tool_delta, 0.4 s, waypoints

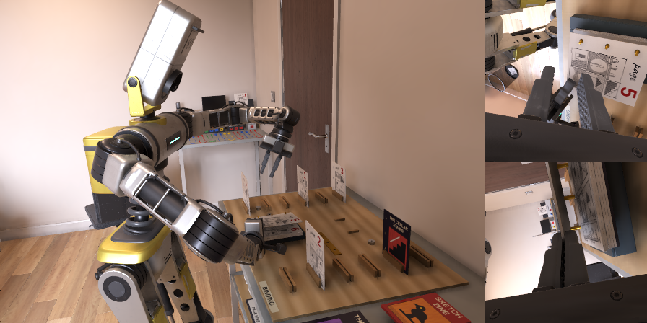R 32 519 1039, 23 14 96, 3 99 -15, 1. L 65 378 1176, -40 88 -24, 91 40 -5, 26. Base. Camera 604, -1 27 96, 100 5 0

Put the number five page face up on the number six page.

R500512501500500500499 L500500500 B500500500
